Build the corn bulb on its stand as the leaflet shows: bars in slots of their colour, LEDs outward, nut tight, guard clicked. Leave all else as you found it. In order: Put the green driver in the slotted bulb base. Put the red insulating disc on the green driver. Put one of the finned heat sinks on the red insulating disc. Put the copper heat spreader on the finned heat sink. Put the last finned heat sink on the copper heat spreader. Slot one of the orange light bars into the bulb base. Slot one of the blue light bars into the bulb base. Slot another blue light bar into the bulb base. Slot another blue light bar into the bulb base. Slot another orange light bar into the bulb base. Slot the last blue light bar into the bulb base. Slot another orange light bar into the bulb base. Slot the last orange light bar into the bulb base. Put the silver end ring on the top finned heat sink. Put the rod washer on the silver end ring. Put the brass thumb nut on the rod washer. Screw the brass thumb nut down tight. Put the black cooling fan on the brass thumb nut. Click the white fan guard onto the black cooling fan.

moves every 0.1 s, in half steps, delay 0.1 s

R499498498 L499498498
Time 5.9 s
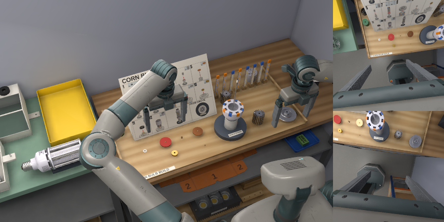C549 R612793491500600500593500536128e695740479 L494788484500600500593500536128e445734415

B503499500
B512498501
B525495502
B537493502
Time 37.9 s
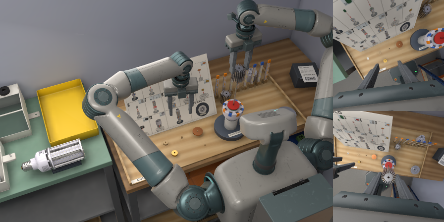C549 R566770537500600500593500537051e649721529 L508806514500600500599500512068e443730460

R501524497e504508505
R501556497e506520513
R501592497e509536522
R501614497e510548530
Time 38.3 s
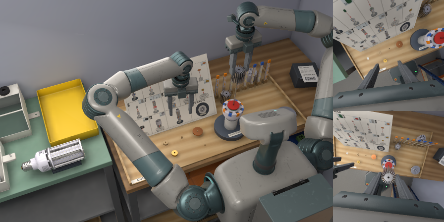C549 R566773537500600500593500537051e650722530 L508806514500600500599500512068e443730460

R501628497e509556533
R501630497e507558534
R501618497e504554530
R499600498e501548527
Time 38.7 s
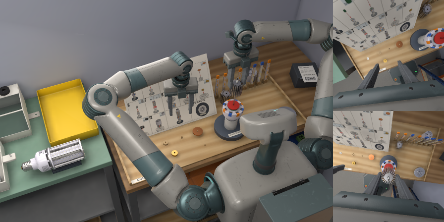C549 R567793537500600500593500537051e651730534 L508806514500600500599500512068e443730460

R499574496e498534520
R499552496
R501526496
R501510497
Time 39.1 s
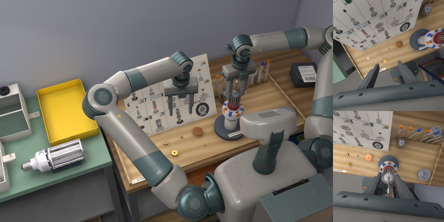C549 R567808537500600500593500537051e651736538 L508806514500600500599500512068e443730460

hold
hold
hold
R499498498500500500520
hold
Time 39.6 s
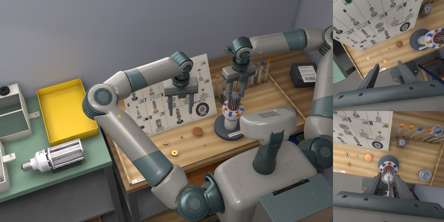C549 R567809537500600500593500537051e651737538 L508806514500600500599500512068e443730460

hold
hold
R499486503 L508516506
R497462511 L523546518
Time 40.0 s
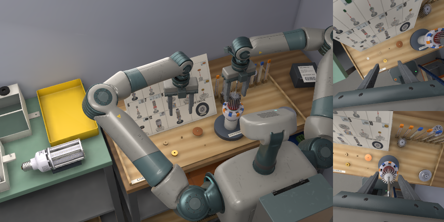C549 R567809537500600500593500537071e651737538 L508806514500600500599500512068e443730460

R505442534 L540584531e531536561
R522434565 L553618546e544552580
R554444585 L559638552e551566590
R591464590 L565650556e557580595
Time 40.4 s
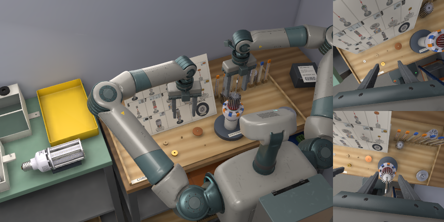C549 R567802542500600500593500537071e652735537 L513817518500600499599500512068e447734468

R621486578 L565648554e560584592
R640504561 L563642549
R649514541e617548465 L553622539
R652522527e618552456 L538596525
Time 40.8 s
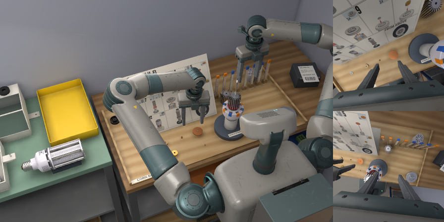C549 R584798556499600499593501537071e666740534 L523841527500600499599500512068e456747483

R651526515e616552449 L522562514
R648528508 L508532506
R635524501
R613520498
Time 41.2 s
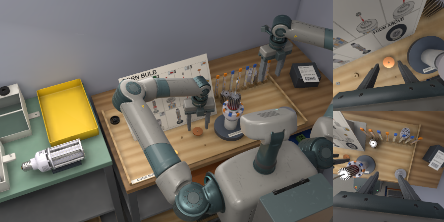C549 R608803560499600500593501537071e686748526 L528854531500600499599500512068e461755489

R579514497
R544506498
hold
R503498497
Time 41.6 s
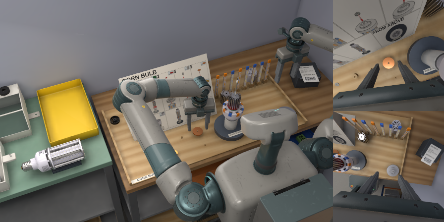C549 R624806560499600500593501537071e697756520 L528854531500600500599500512068e461756489

hold
hold
hold
hold
L499512498503500501500
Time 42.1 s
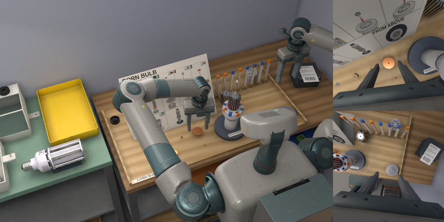C549 R625806560500600500593500537071e697756519 L528854531500600500599500512068e461756489

L501526497
L501534497
L501530497
L499518498
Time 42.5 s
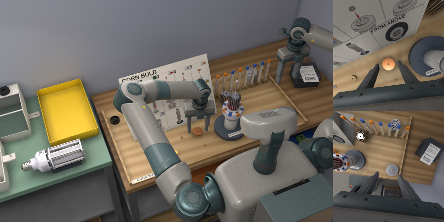C549 R625806560500600500593500537071e697756519 L529859531499600500599500512068e462757490

hold
hold
hold
L499498498500500500472
hold
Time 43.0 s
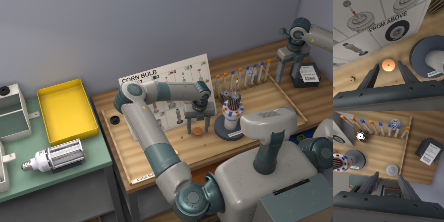C549 R625806560500600500593500537071e697756519 L529860531499600501599500512068e462759491

hold
hold
L499492498
L504466499
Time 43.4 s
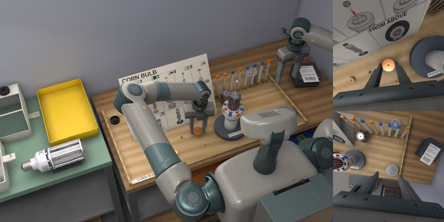C549 R625806560500600500593500537071e697756519 L529860531499600500599500512044e462759491

L509428503
L516386505e512434485
L523358505e517420482
L528342503e523414480
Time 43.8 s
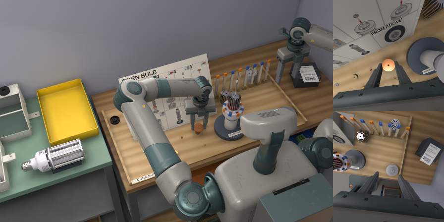C549 R625806560500600500593500537071e697756519 L530852532499600501599500512044e462754489

L532336500e527418478
L534334499e531420479
L537334496e537422477
L540336495e544424479
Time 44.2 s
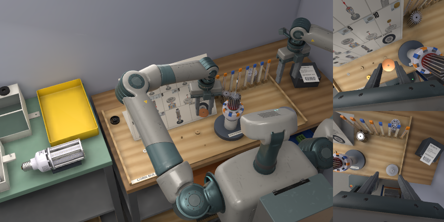C549 R625806560500600500593500537071e697756519 L535826533499600501599500512044e466740486

L545338496e551428481
L552340497e560430484
L559342499e571434487
L568346503e586440492
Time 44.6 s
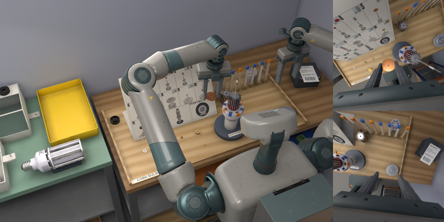C549 R625806560500600500593500537071e697756519 L542800533499600501599500512044e473727482

L578356508499498498500e600448496
L591386514e612464507
L597424518e613480515
L583476516500500500500
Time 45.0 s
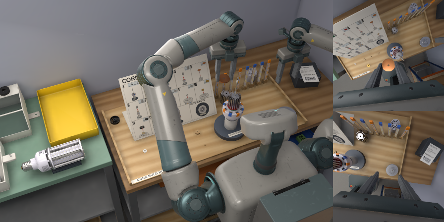C549 R625806560500600500593500537071e697756520 L554776534500600500599500512044e488718481

L563518511
L535538505
L515536499
L501520497
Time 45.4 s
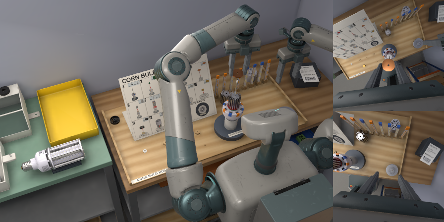C549 R625806560500600500593500537071e697756520 L566775537500600500599500512044e500718484

L499508496
hold
hold
hold
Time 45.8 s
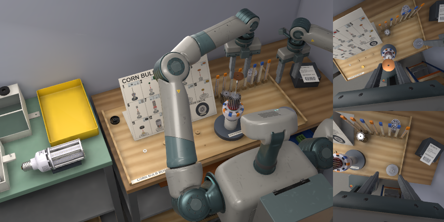C549 R625806560500600500593500537071e697756520 L567778537500600500599500512044e499719485

L499500498
hold
L499504496
L499506496
L499510496
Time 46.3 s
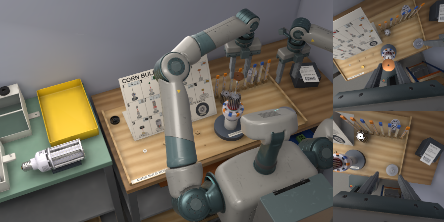C549 R625806560500600500593500537071e697756520 L567779537500600500599500512044e500719485

L499510496
L499510496
L499510498
L499508498
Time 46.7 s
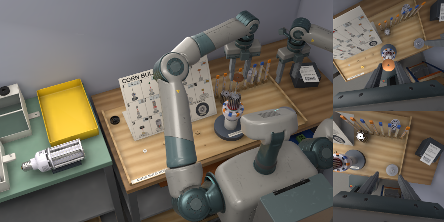C549 R625806560500600500593500537071e697756520 L567781537500600500599500512044e499720485

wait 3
L499498496
hold
L499502496
L499522496
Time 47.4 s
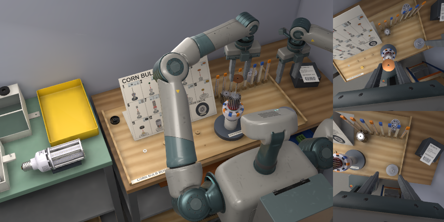C549 R625806560500600500593500537071e697756520 L567782537500600500599500512044e499721486

L499550496e496518512
L499580496e489530518
L499598496e487538523
L499598496e487542525
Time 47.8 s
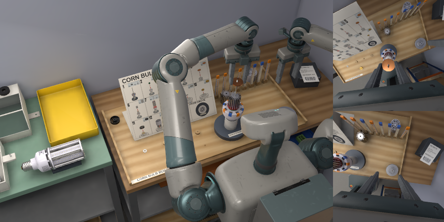C549 R625806560500600500593500537071e697756520 L567788537500600500599500512044e498723487

L498586494e491538522
L499564496e495530516
L499544496
L499524496
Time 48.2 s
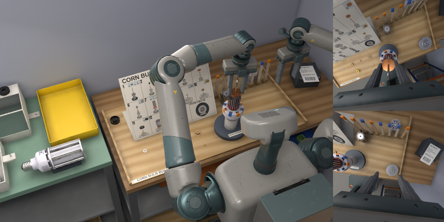C549 R625806560500600500593500537071e697756520 L567803537500600500599500512044e495728490

hold
hold
hold
L499498496500500500524
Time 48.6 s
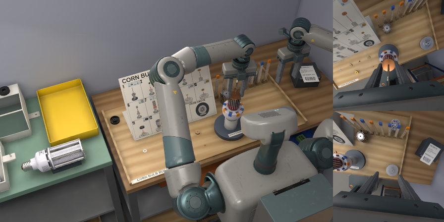C549 R625806560500600500593500537071e697756520 L567806537500600500599500512044e495730491

hold
hold
L499498498
R484506503 L497486492
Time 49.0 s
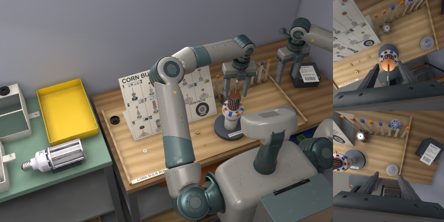C549 R625806560500600500593500537071e697756520 L567806537500600500599500512068e495730491

R460522511 L496466480
R427542522502500499500e449488542 L479456456
R401560531e427486558 L453460427
R382570537e409490568 L420486411
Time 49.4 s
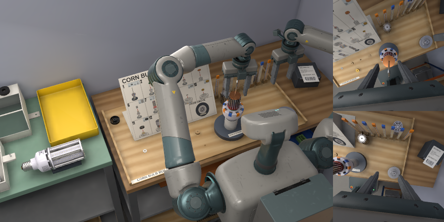C549 R618810563500600500593500537071e693755523 L565802533500600500599500512068e494727489

R372574539e398496572 L391518408
R368578540 L375548428499500498484
R368578540 L363568457e374534464
R368578540 L360580484498500501484e380550470
